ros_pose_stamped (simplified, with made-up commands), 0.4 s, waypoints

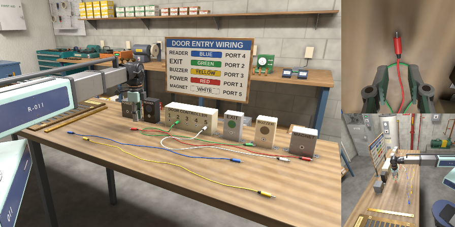R 559 502 932, 0 0 -100, 60 80 0, 26. Base. Camera 323 -562 1345, 34 88 -35, 93 -36 -1
pose: {position: {x: 0.5592, y: 0.5018, z: 0.9316}, orientation: {x: 0.318, y: 0.948, z: -0.001, w: 0.001}}
gripper: {position: 0.0264}
base: {forward: 0.0000, left: 0.0000, turn_left: 0.000}

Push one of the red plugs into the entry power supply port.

pose: {position: {x: 0.5465, y: 0.5124, z: 0.9276}, orientation: {x: 0.275, y: 0.961, z: -0.001, w: 0.001}}
